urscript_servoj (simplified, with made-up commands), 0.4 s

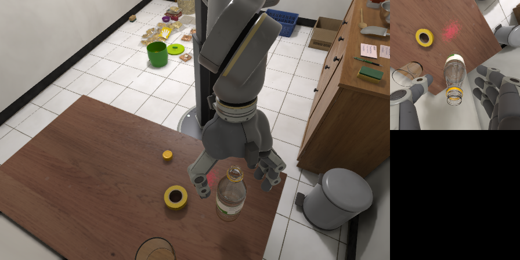R joints 29 60 11 50 -26 72 -132, 779 -304 1122, 17 0 -98, 0 100 0, 97, tips 0 -63 176, 30 57 178, 0 57 178, -30 57 178. Torso joints 940. Camera 962 -428 1552, -61 16 -78, 30 95 -4
servoj([0.5071, 1.0416, 0.1895, 0.8768, -0.4539, 1.2615, -2.3019])
rq_move(93)
set_thumb([0.000, -0.063, 0.176])
set_index([0.030, 0.057, 0.178])
set_middle([0.000, 0.057, 0.178])
set_ring([-0.030, 0.057, 0.178])
set_torso([0.940])

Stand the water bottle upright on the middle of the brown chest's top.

servoj([0.5096, 1.0765, 0.1936, 0.9006, -0.4400, 1.1882, -2.2741])
rq_move(124)
set_thumb([0.000, -0.049, 0.176])
set_index([0.030, 0.046, 0.178])
set_middle([0.000, 0.046, 0.178])
set_ring([-0.030, 0.046, 0.178])
